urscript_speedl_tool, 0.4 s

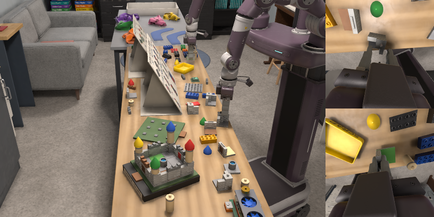R 172 710 1968, 1 100 0, -4 0 100, 11. L 269 704 1260, 0 100 0, 21 0 98, 40. Base. Camera 770, 0 48 88, 100 0 0

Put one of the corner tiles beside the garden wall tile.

speedl(in_tool([-0.009, -0.132, -0.123, 0.01, -0.01, 0.06]), a=5) # right
rq_move(255) # right
speedl(in_tool([0.000, 0.000, 0.066, -0.01, 0.00, 0.00]), a=5) # left
rq_move(168) # left
set_base([0.000, 0.000, 0.000])
